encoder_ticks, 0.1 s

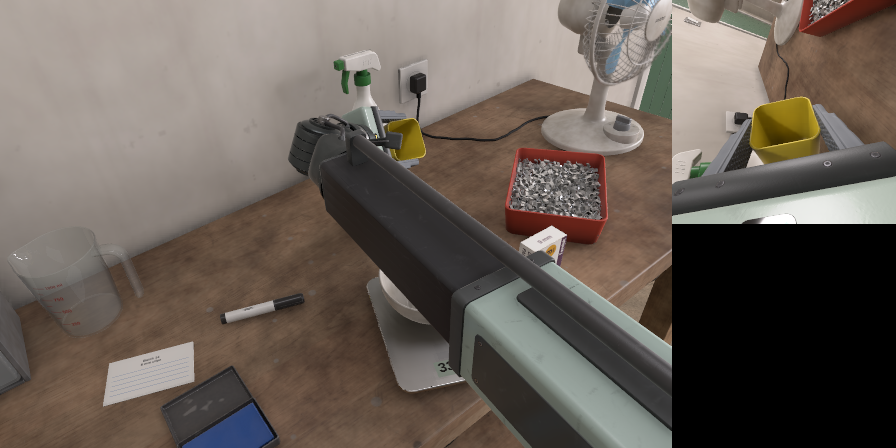R joints 52 245 -64 -67 -41, 416 -811 1026, -41 -82 -40, -29 54 -79, 74. Torso joints 629. Camera 340 -5 1462, 21 -77 -60, -98 -19 -11
2639,245,1319,1285,1584,74,629

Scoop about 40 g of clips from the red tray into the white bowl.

2694,230,1336,1326,1734,55,629
